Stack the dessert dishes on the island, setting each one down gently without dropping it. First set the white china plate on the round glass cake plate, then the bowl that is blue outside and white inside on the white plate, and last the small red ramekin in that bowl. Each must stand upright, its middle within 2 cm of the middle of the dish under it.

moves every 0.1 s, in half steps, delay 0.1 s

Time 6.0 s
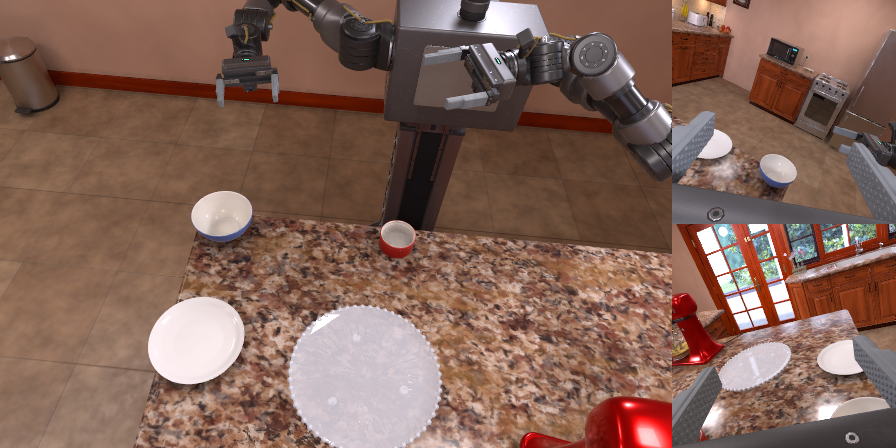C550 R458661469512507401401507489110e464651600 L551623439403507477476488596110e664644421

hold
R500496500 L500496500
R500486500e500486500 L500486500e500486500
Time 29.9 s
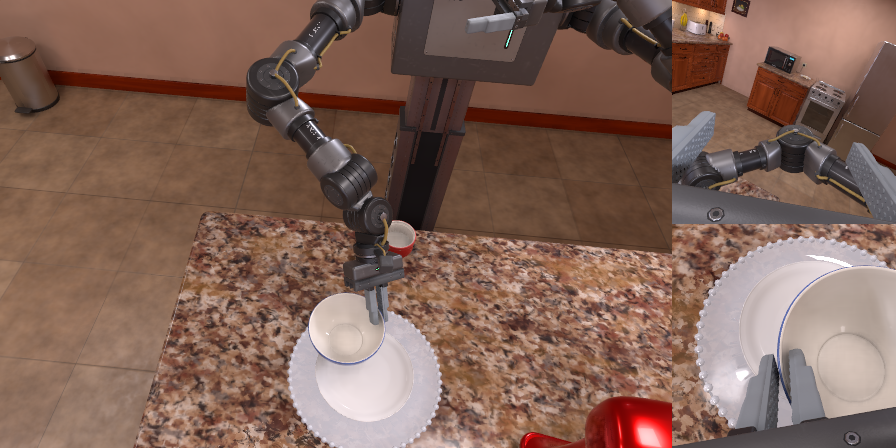C550 R535712358517577439411485456011e482637441 L551587438403507477476488596110e664608421

R535530463499494502500
R520534479499496502500
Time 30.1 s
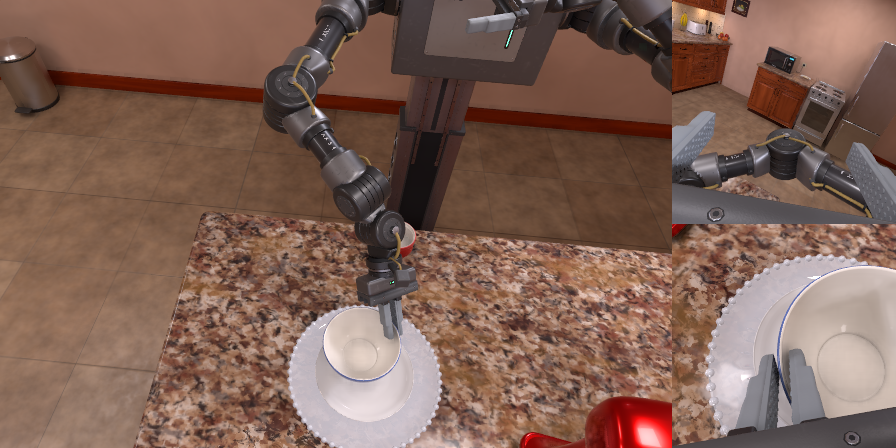C550 R540714353519577439413484453011e488639439 L551587438403507477476488596110e664608421

R507528493
hold
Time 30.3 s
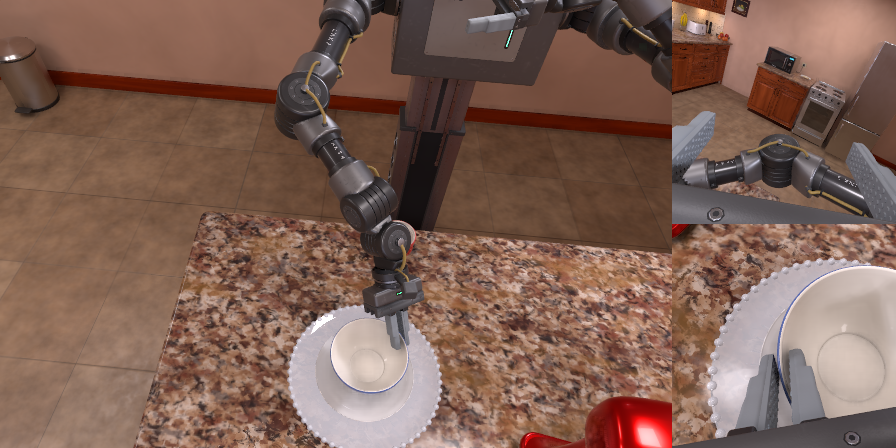C550 R542718351519577439414484452011e491642438 L551587438403507477476488596110e664608421

hold
hold
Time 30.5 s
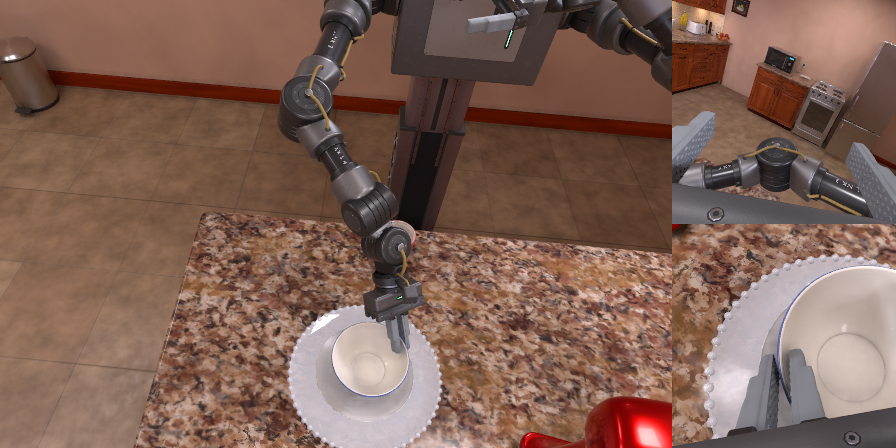C550 R542719351519577439413484452011e491642438 L551587438403507477476488596110e664608421

hold
R499506502
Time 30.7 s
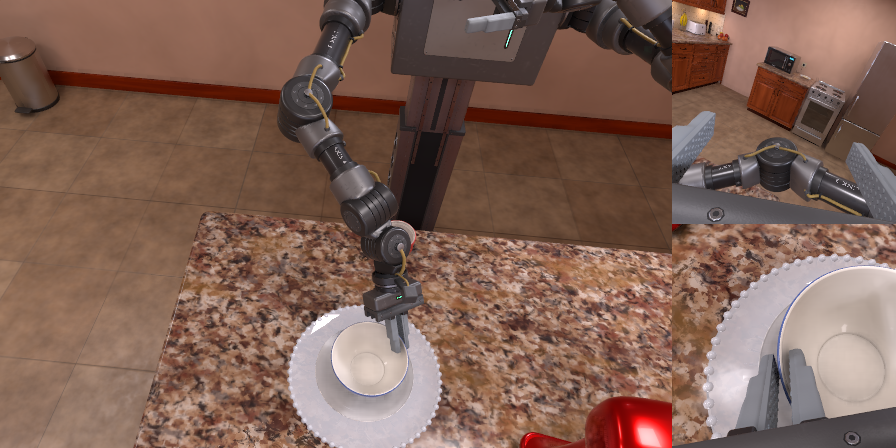C550 R542719351519577439413484453011e491642438 L551587438403507477476488596110e664608421

R500514500
R499516502
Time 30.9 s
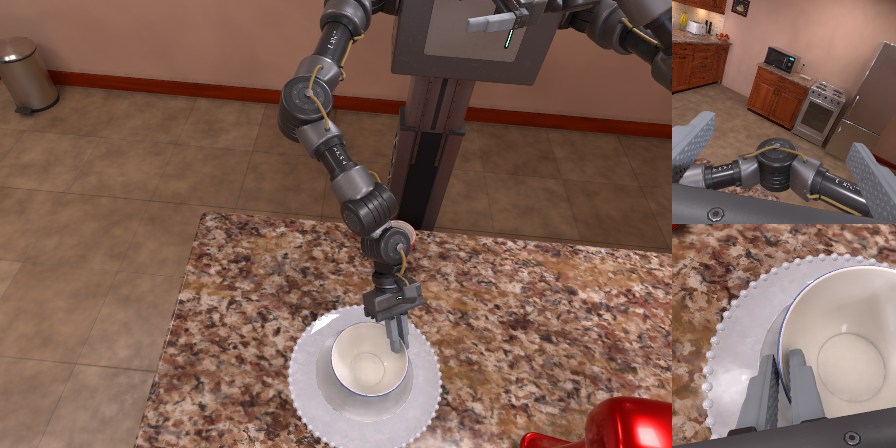C550 R542721351519577439413484453011e491643439 L551587438403507477476488596110e664608421

R500510500
R499506502
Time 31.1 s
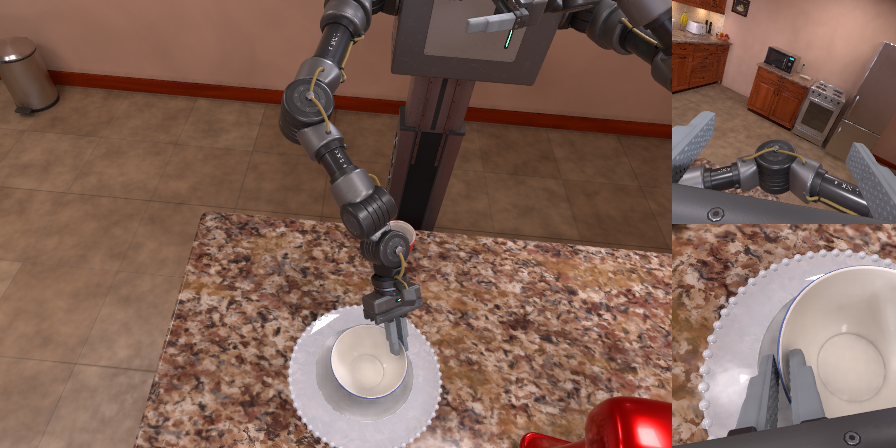C550 R541722351519577439413484453011e492644439 L551587438403507477476488596110e664608421

R501506503
hold
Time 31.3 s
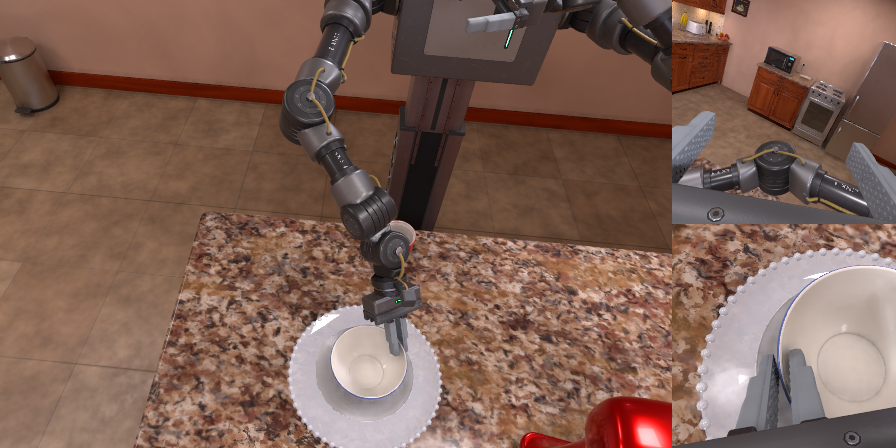C550 R541722351519577439414483453011e492644439 L551587438403507477476488596110e664608421

hold
R500502500500500500500
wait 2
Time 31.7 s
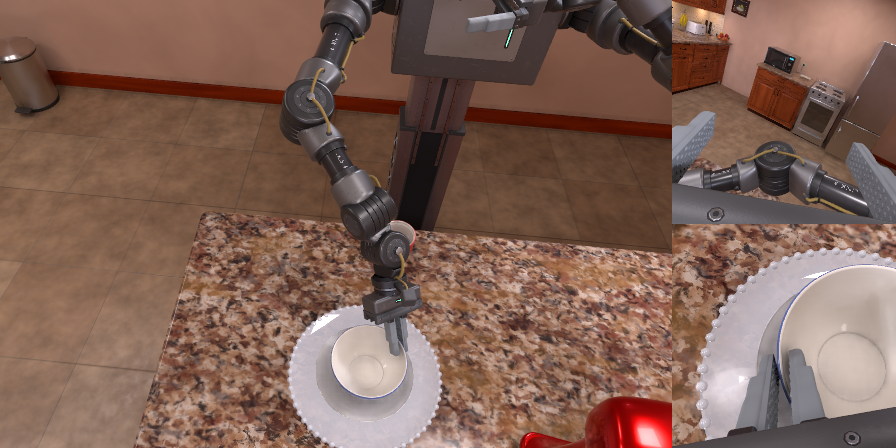C550 R541722351519577438414483453011e492644439 L551587439403507477476488596110e664608421

R500498500499500502500
hold
hold
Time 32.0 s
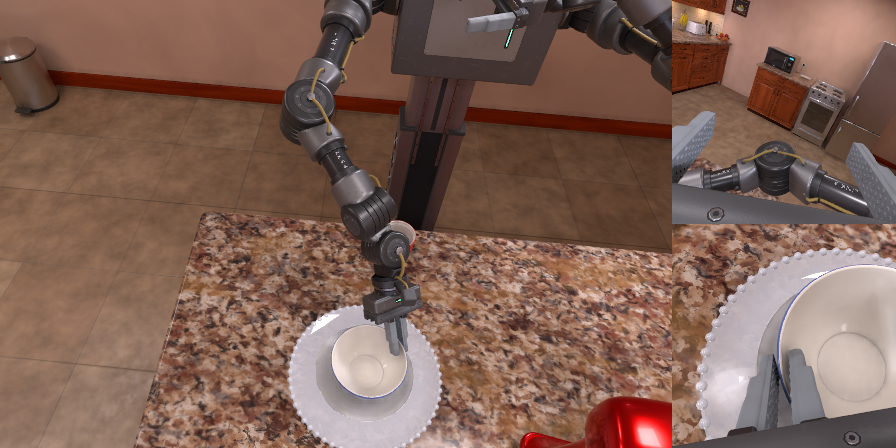C550 R542723351518577438414482453011e492644439 L551587438403507477476488596110e664608421

hold
R499498502
hold
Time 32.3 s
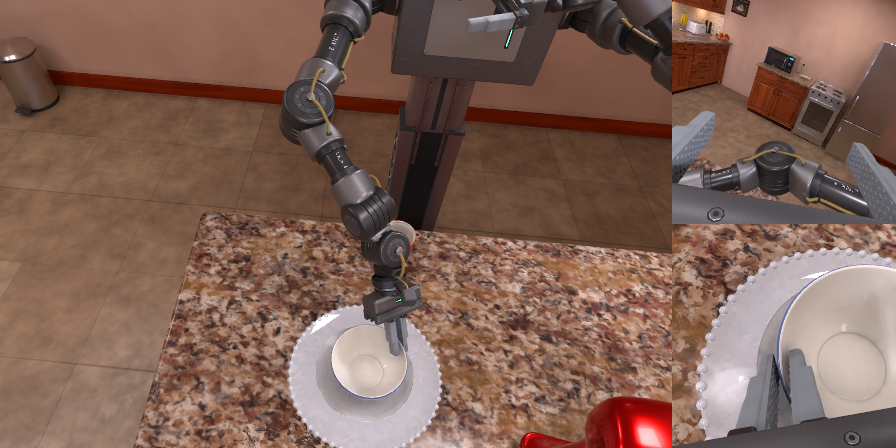C550 R541722351518577438414483453011e492644439 L551587438403507477476488596110e664608421

hold
hold
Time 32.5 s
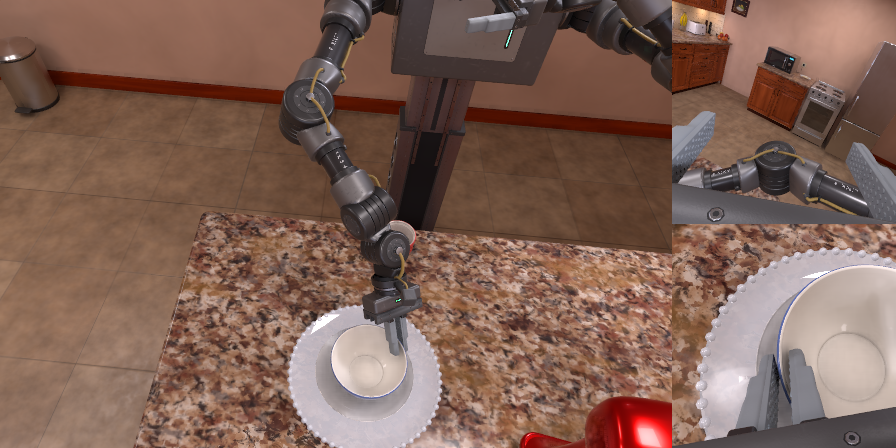C550 R541722351518576438414483453011e492644439 L551587438403507477476488596110e664608421

R500500500500500500515
hold
hold
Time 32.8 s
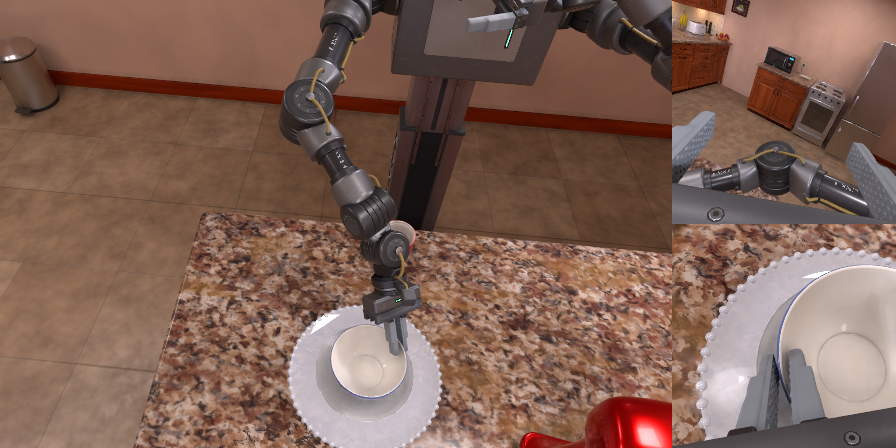C550 R541722351519577438414483453016e492644439 L551587438403507477476488596110e664608421

hold
hold
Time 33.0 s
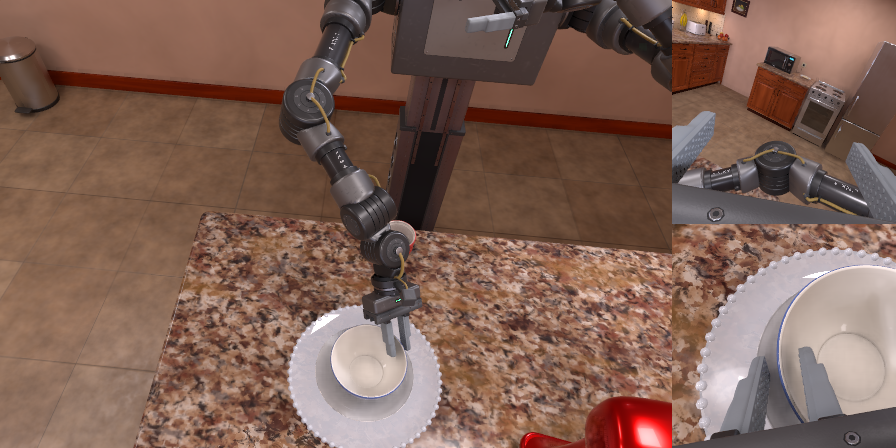C550 R541723351518576438414483453026e492644439 L551587438403507477476488596110e664608421

hold
R498484511501500498500
R495468520
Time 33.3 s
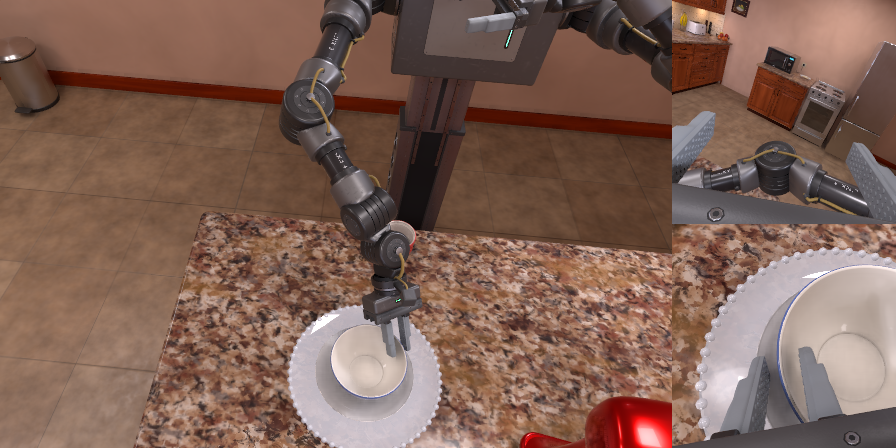C550 R541722352518577438414483453026e491643439 L551587438403507477476488596110e664608421

R489452529
R490448539500500500512
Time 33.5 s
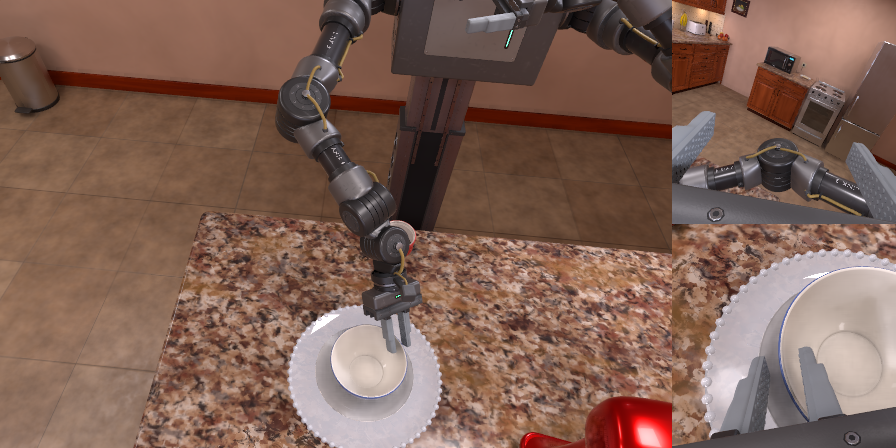C550 R541719354519577439414483453026e486641440 L551587438403507477476488596110e664608421

R488454556501496498500
R491470575502494497531
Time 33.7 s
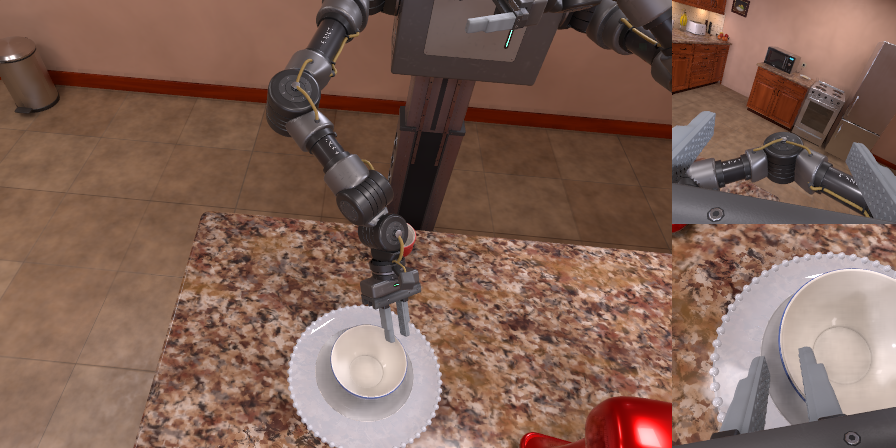C550 R540713358519576438414483453027e481638442 L551587438403507477476488596110e664608421

R493488595503490495500
R495502607505488496527
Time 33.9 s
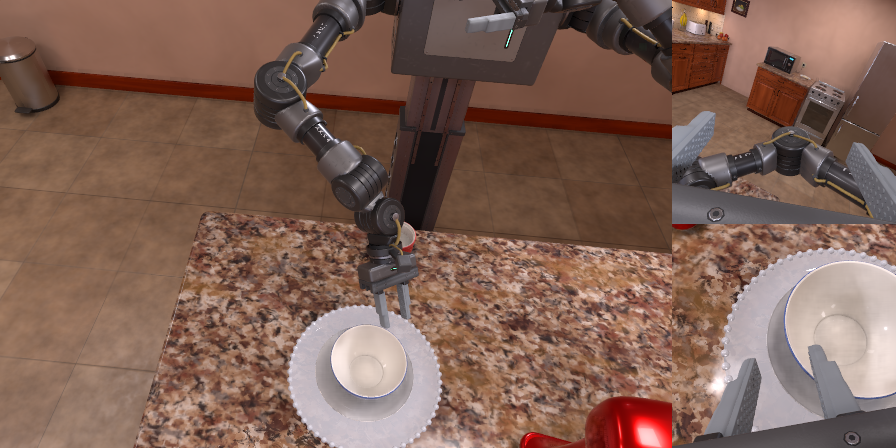C550 R539710366522576439415485450055e474637445 L551587438403507477476488596110e664608421

R495510614506486494500
R499510615504486493523
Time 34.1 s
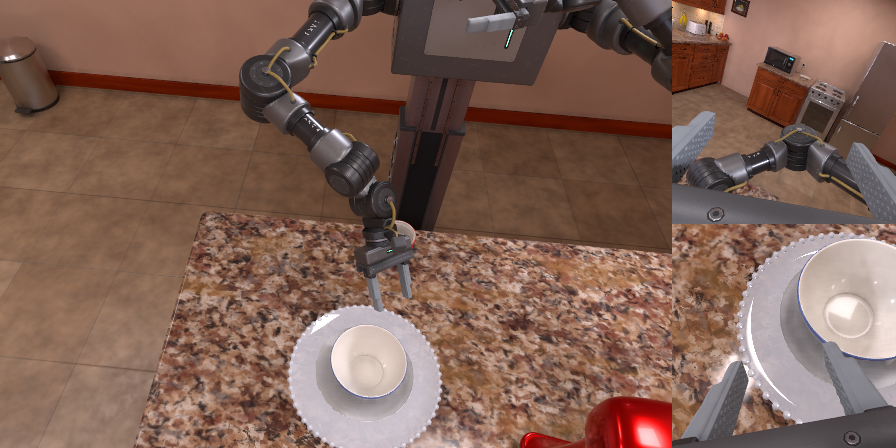C550 R538711378525577441417487446075e467637450 L551587438403507477476488596110e664608421

R503510617504486493500e443504547
R503510617504486493521
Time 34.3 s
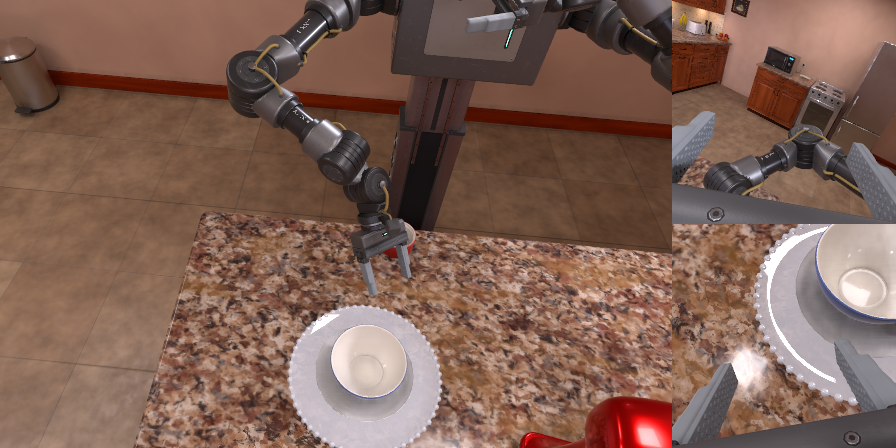C550 R538711386529577443418489443089e464638453 L551587438403507477476488596110e664608421

R504508615504488493500
R507508617506488494500
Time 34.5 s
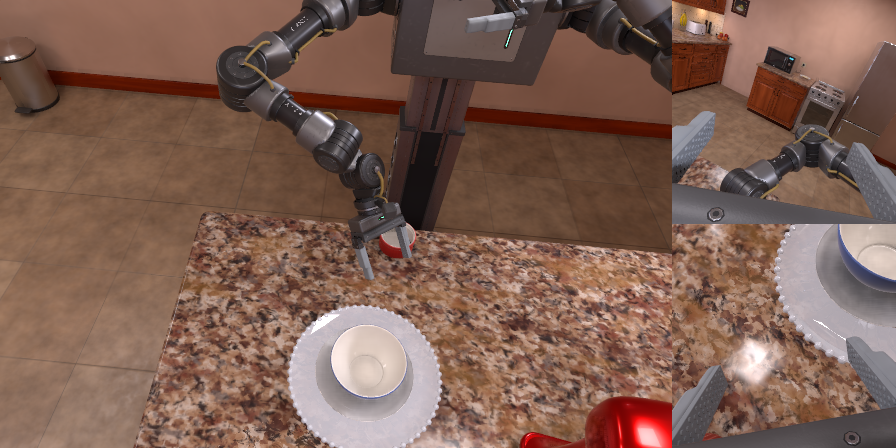C550 R538712401534577446422492439110e456639460 L551587438403507477476488596110e664608421

R508506616506486494500
R510506612504486493500
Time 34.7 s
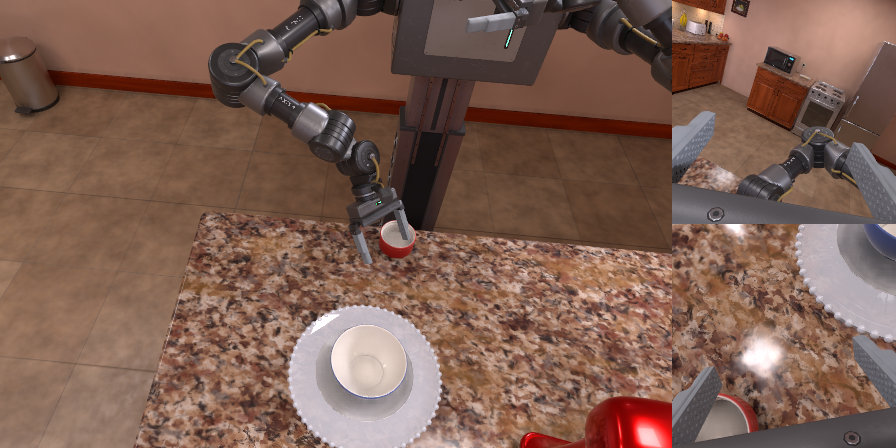C550 R539713413538577449424494435110e452641465 L551587438403507477476488596110e664608421

R512506606503488495500
R511504596503490495500e476516539
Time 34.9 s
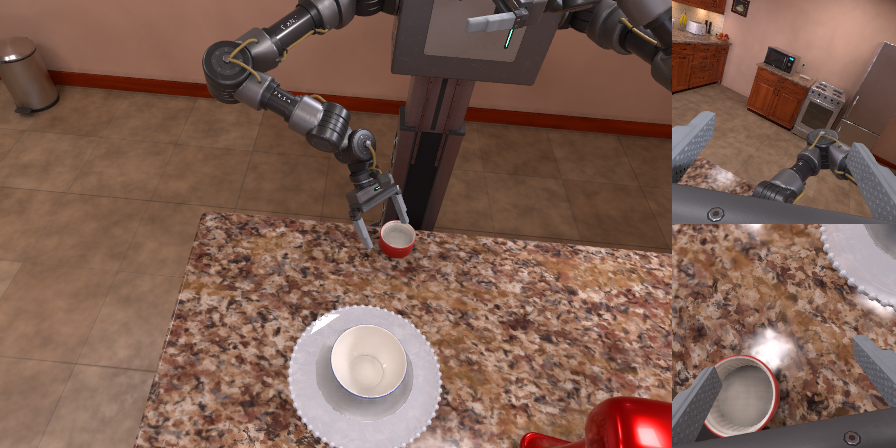C550 R540714425542577452427497432110e449643470 L551587438403507477476488596110e664608421

R510504575503492495500e481510531
R506504551502494497500e488508523
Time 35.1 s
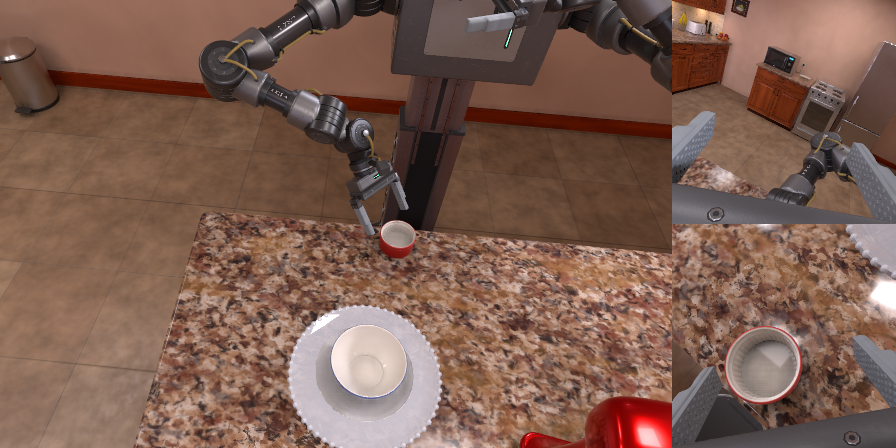C550 R541714434545577454429499429110e447644473 L551587439403507477476488596110e664608421

R505502526e493506512
Re497504505
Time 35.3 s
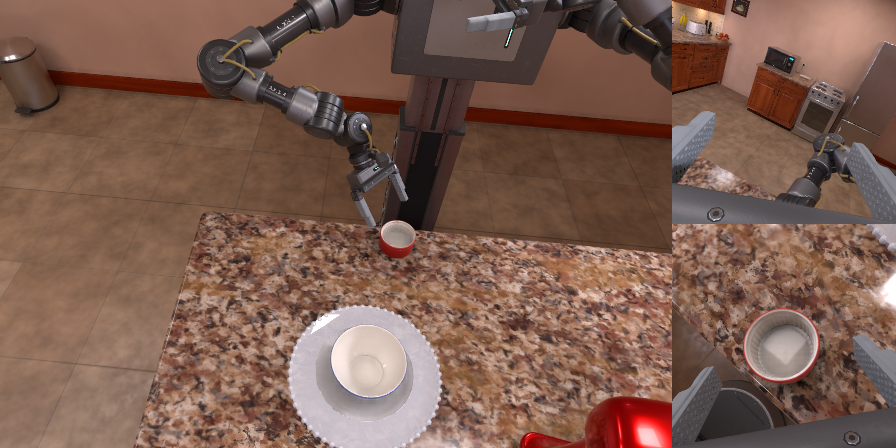C550 R542714438546576455430500428110e446645475 L551587439403507477476488596110e664608421

hold
R500500500
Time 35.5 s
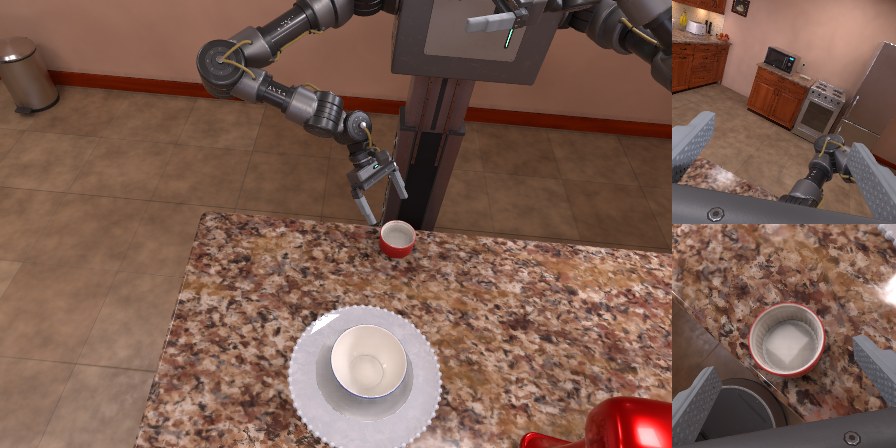C550 R542714439546576455431500428110e446645475 L551587438403507477476488596110e664608421

hold
R503506499
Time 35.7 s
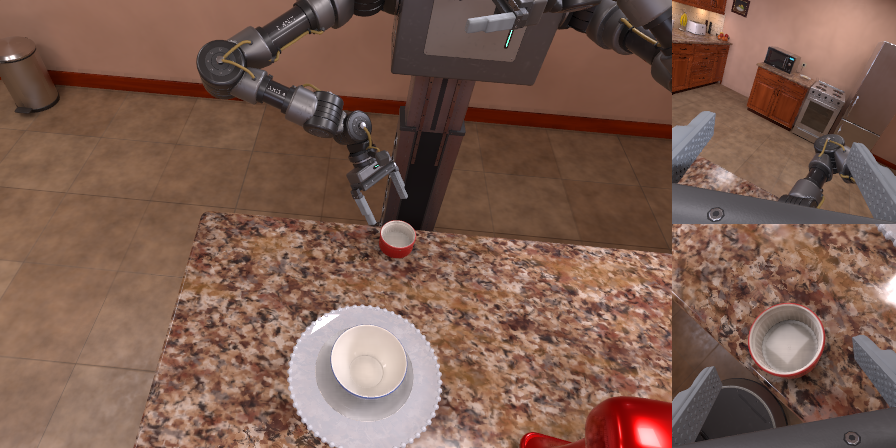C550 R542714439546576455431500428110e446645475 L551587438403507477476488596110e664608421

R507518493
R511532486
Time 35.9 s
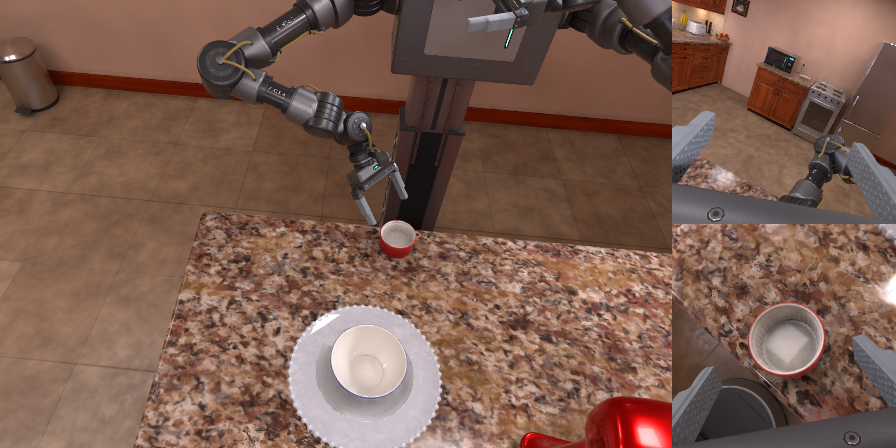C550 R542716438546576455431500428110e446646475 L551587439403507477476488596110e664608421

R517546480
R521548478
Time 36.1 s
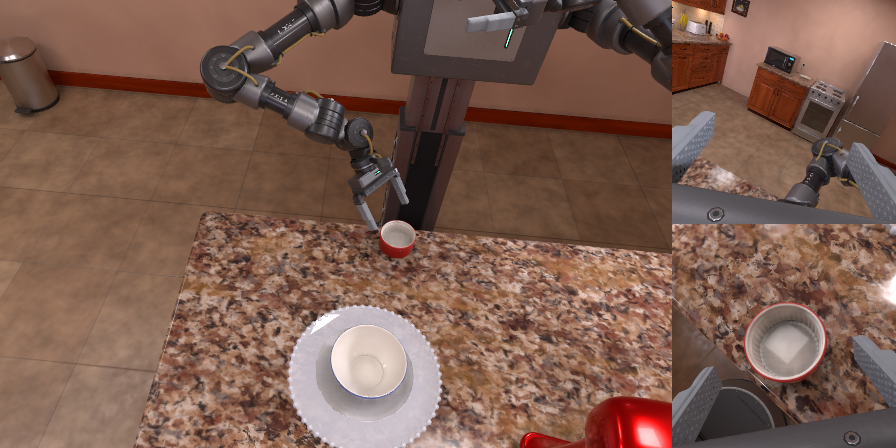C550 R544720436546577455431500428110e448650474 L551587438403507477476488596110e664608421

R520544479
R517536480
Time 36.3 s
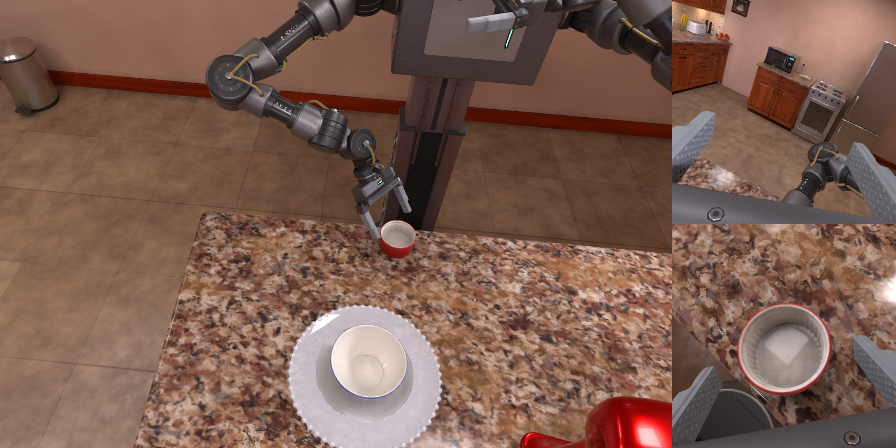C550 R546725434546577455431500428110e451654473 L551587438403507477476488596110e664608421

R518534483
R518530483
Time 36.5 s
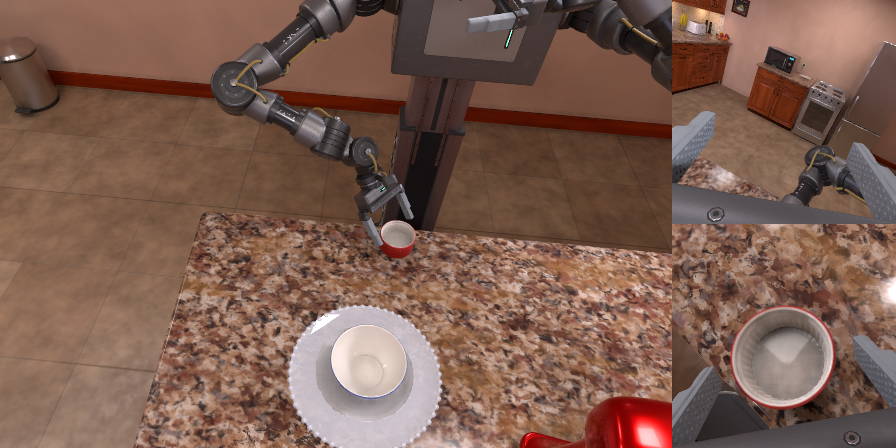C550 R548729432546577455431500428110e453656472 L551587438403507477476488596110e664608421

R515524488
R511516490
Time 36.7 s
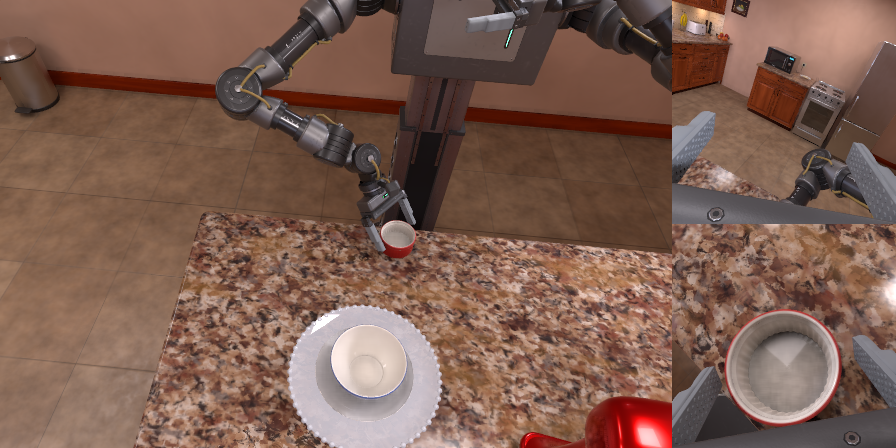C550 R549731431546577455431500428110e454658471 L551587438403507477476488596110e664608421

hold
hold
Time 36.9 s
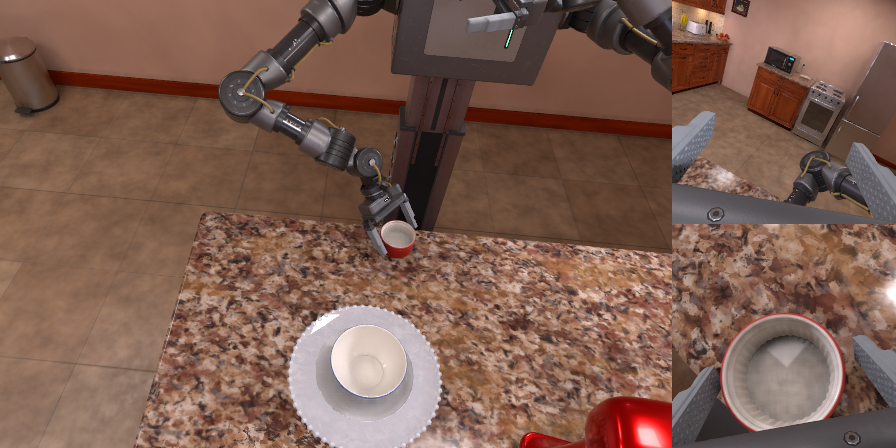C550 R550732430546577455431500428110e456659470 L551587438403507477476488596110e664608421

hold
R499500502500500500465
hold
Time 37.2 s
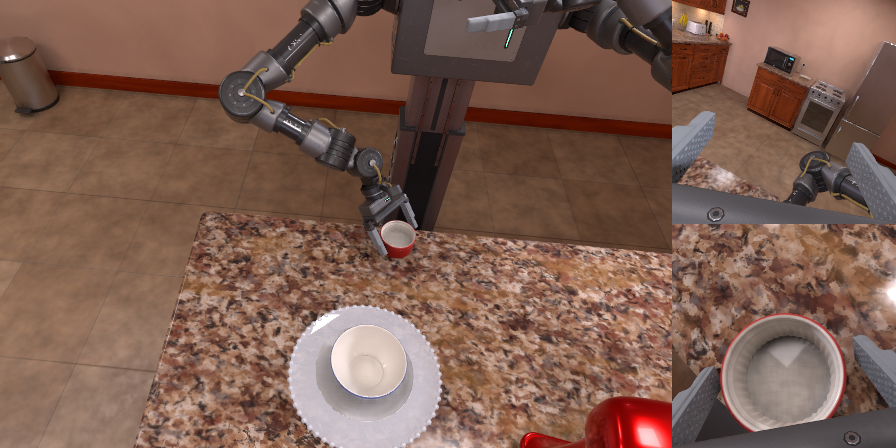C550 R550732430546576455431500428110e456659470 L551587438403507477476488596110e664608421

R500500500
hold
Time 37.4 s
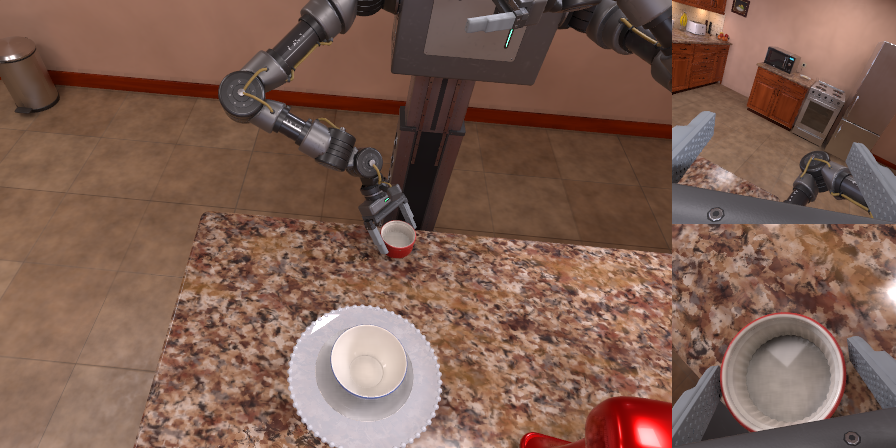C550 R550732430546576455431500428089e456659470 L551587438403507477476488596110e664608421

hold
hold
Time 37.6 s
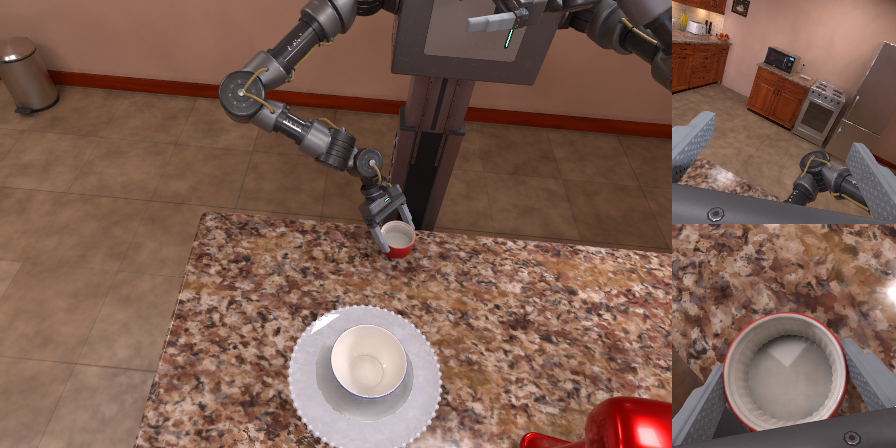C550 R550732430546576455431500428088e456659470 L551587438403507477476488596110e664608421

R500496500
R499480497
R499460494
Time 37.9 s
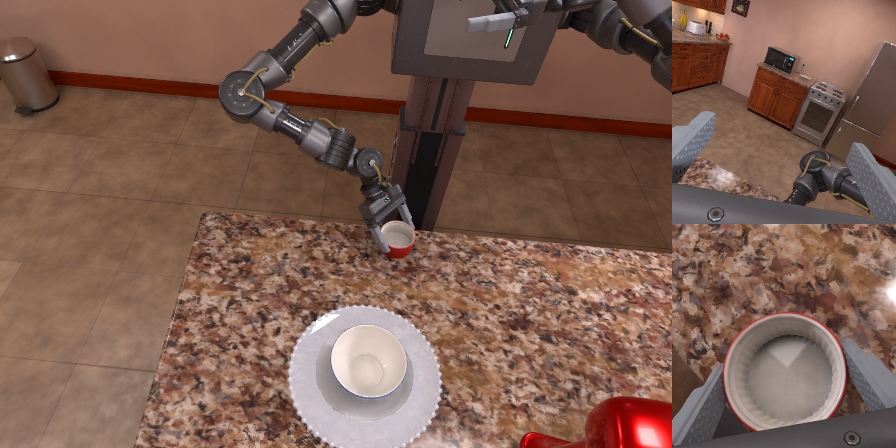C550 R550731430546577455431500428088e455658470 L551587438403507477476488596110e664608421

R500438493e494452475
R498424492500502500500
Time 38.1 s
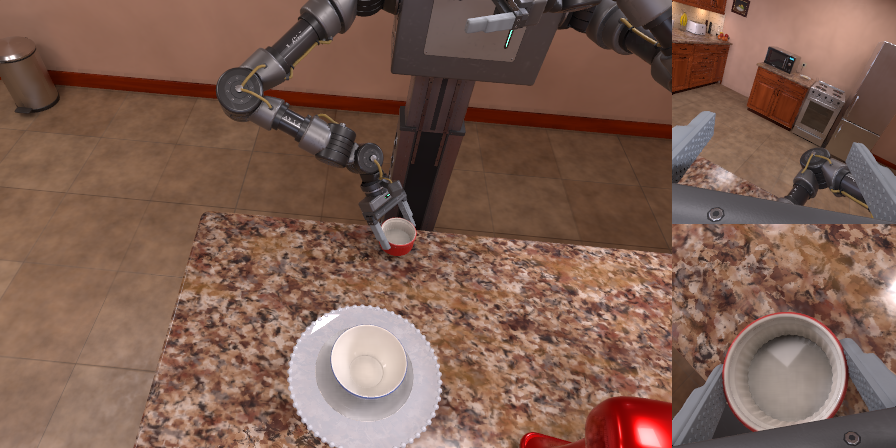C550 R550725429546576455431500428088e455654468 L551587438403507477476488596110e664608421

R496418491
R496418488500502500500
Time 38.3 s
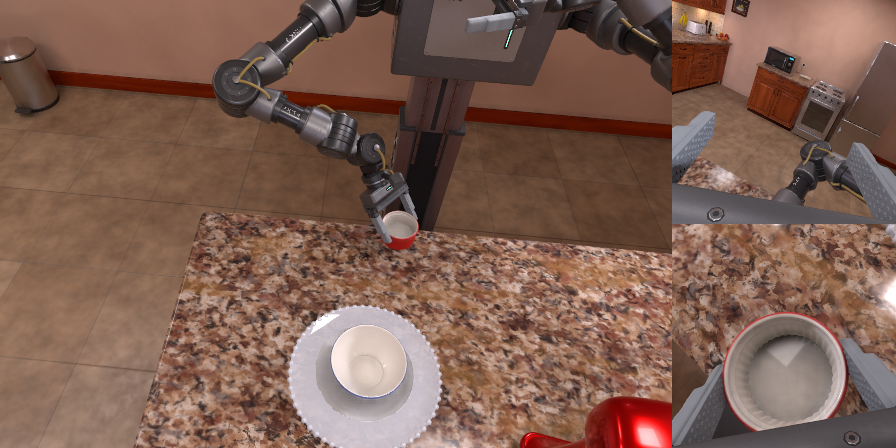C550 R549717428546576455430500429088e454648465 L551587438403507477476488596110e664608421

R494424475500506500500
R489432458500510500500
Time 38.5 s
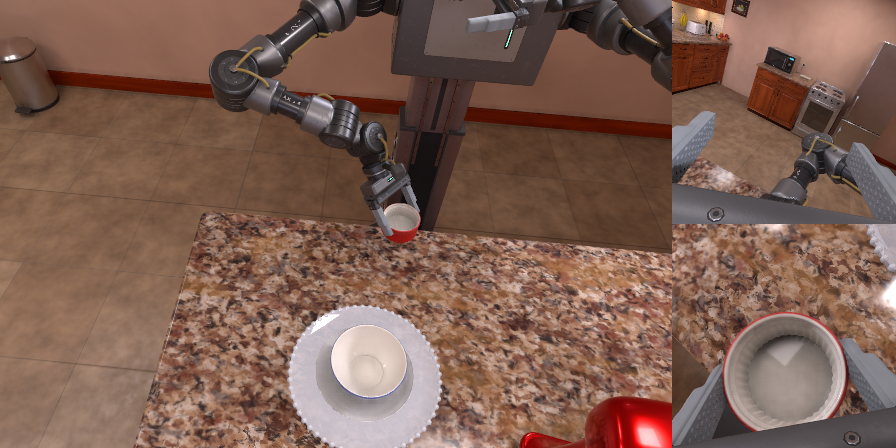C550 R549709426545576454429500430088e454641463 L551587438403507477476488596110e664608421

R482452430500514500500
R475474404500520500500e514462478
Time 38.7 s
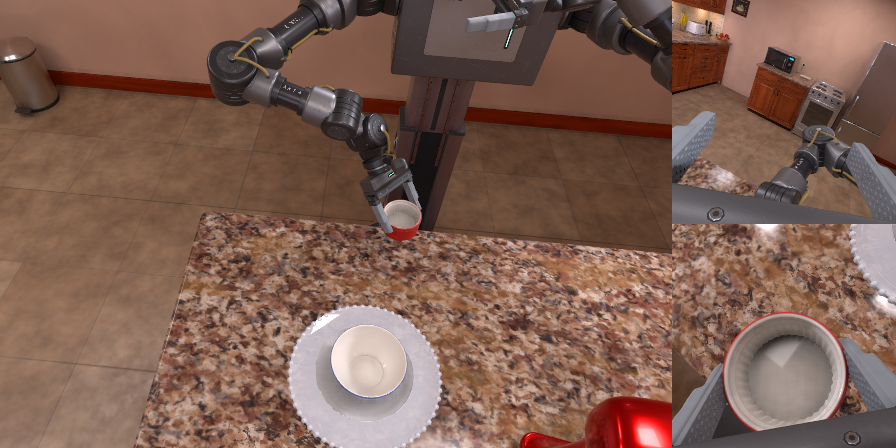C550 R547704420543576452426500433088e455636460 L551587439403507477476488596110e664608421

R470490392500524500500e519474477
R469494387499524502500
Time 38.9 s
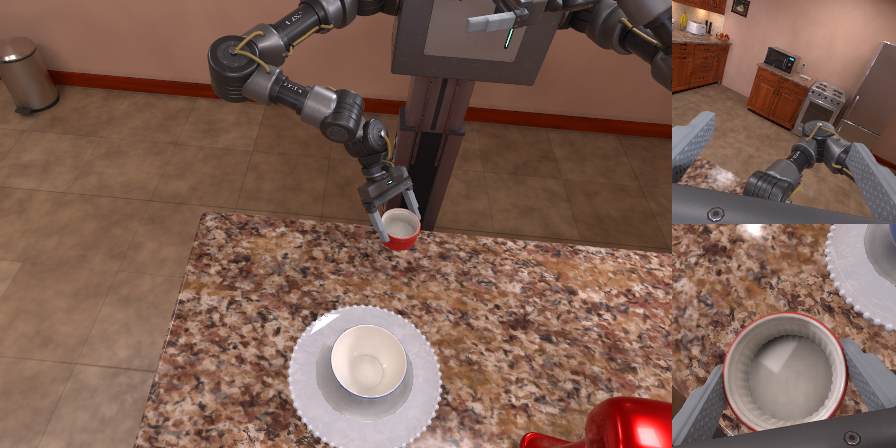C550 R544703409539577449420500439088e457633458 L551587438403507477476488596110e664608421

R468498388499524502500
R468498388500524500500
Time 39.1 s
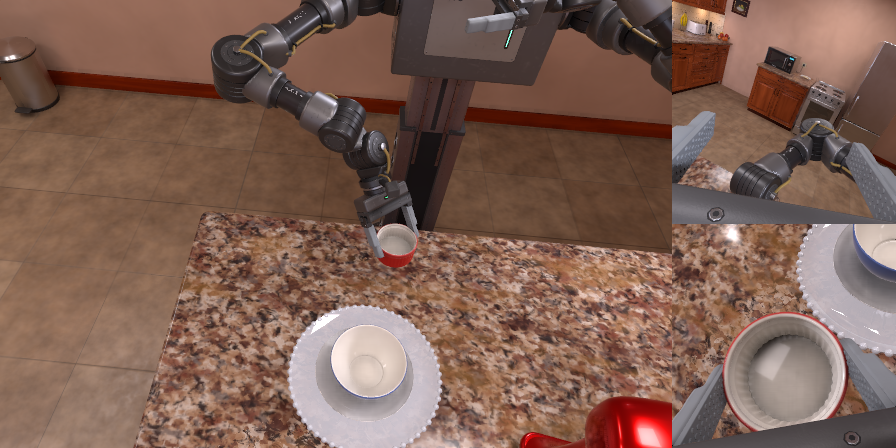C550 R541703397534577446416500446088e459632455 L551587438403507477476488596110e664608421

R468498388500524500500
R467498390499524502500
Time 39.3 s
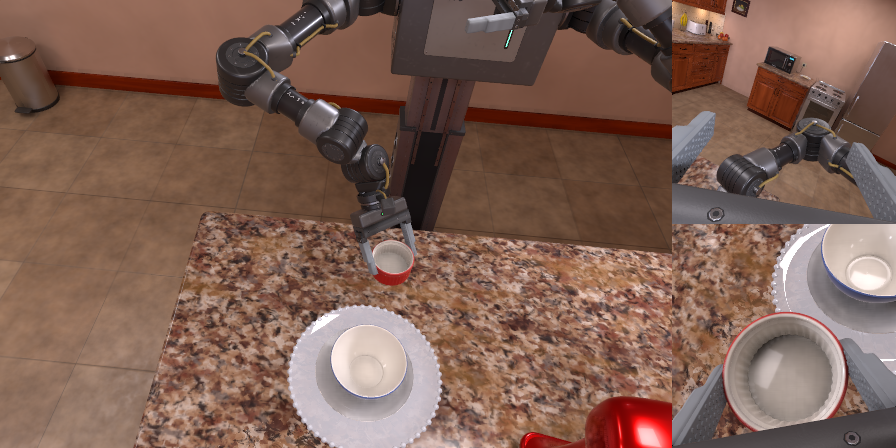C550 R538703385530577444411500453088e462632452 L551587438403507477476488596110e664608421

R469498391497526501500e544494466
R470498389498526499500
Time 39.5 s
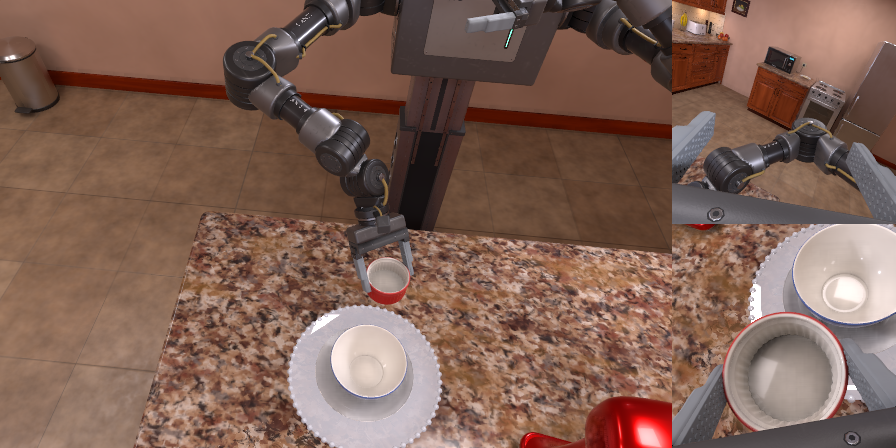C550 R534703374525577441408500461088e467632449 L551587438403507477476488596110e664608421

R469496387498524499500
R469498391499524502500
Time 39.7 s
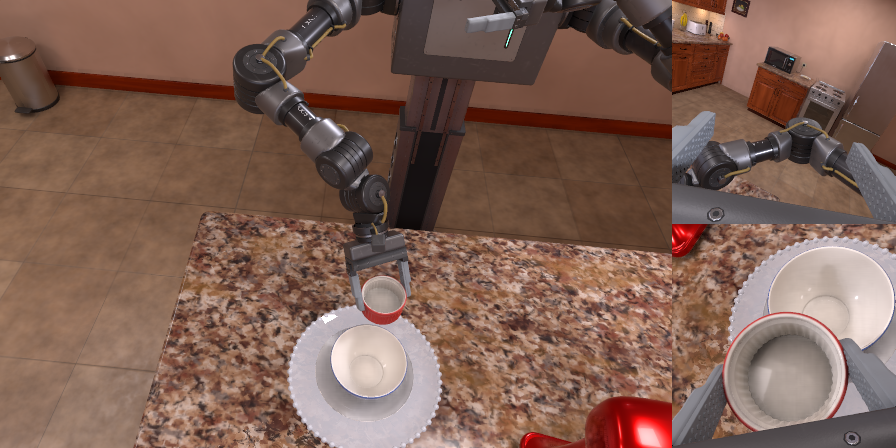C550 R531703363520577439405501469088e472632445 L551587438403507477476488596110e664608421

R471500399499522502500
R473506410499520502500
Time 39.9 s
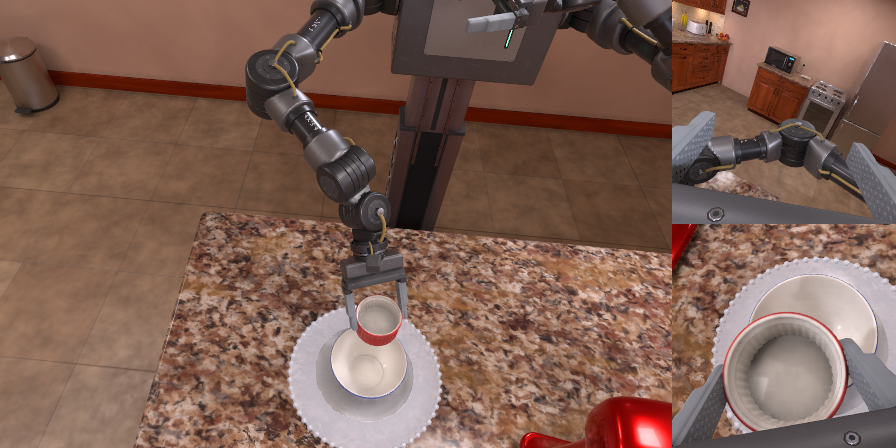C550 R528703352515577438403500477088e479632441 L551587438403507477476488596110e664608421

R482518437499514502500
R491526466497508501500
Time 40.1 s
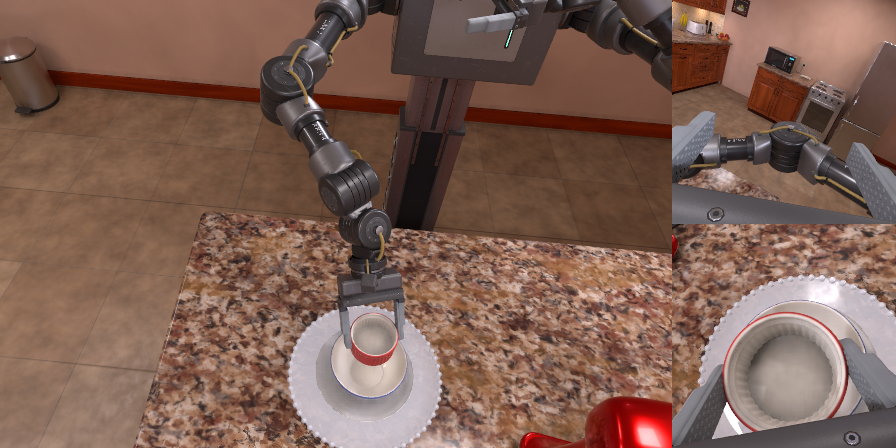C550 R526704346512577437402500482088e483632440 L551587438403507477476488596110e664608421

R496520488
hold
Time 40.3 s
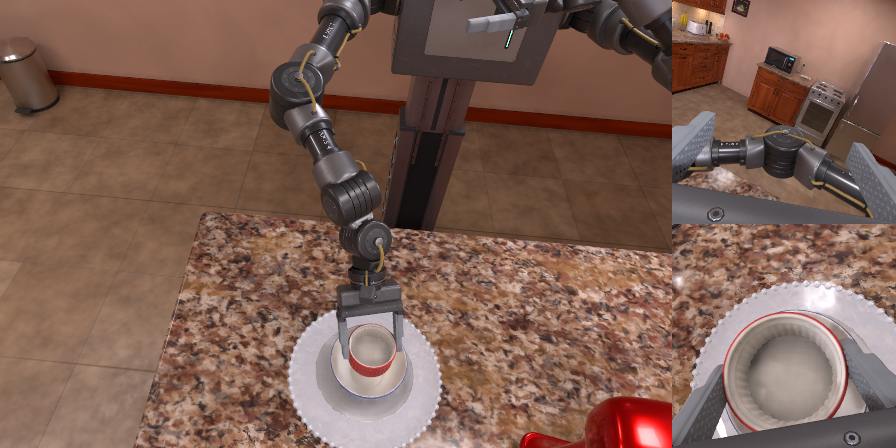C550 R525707343510577436401500484088e487635438 L551587438403507477476488596110e664608421

R499498502500500500500
hold
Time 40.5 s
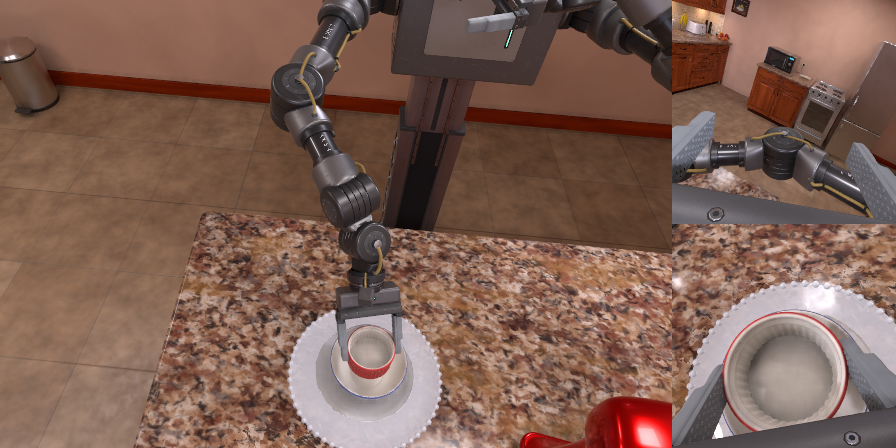C550 R525707343510576436401500484088e487635438 L551587438403507477476488596110e664608421

hold
R503518499
